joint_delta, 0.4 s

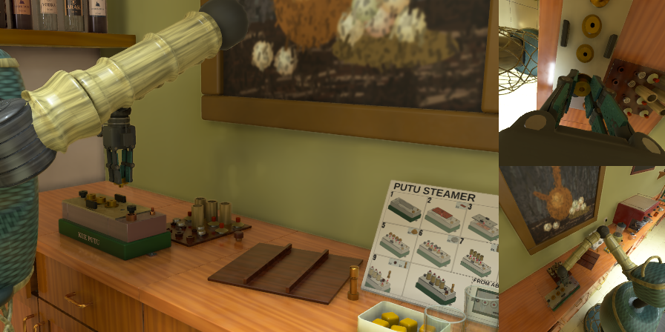R joints 117 9 69 111 -69 -66 5, 551 179 206, 0 0 -100, 100 -3 0, 24. Torso joints 728. Base. Camera -324 -1175 536, 71 68 -19, 69 -72 1

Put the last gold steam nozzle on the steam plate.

R489490497503490509484496 B500500500
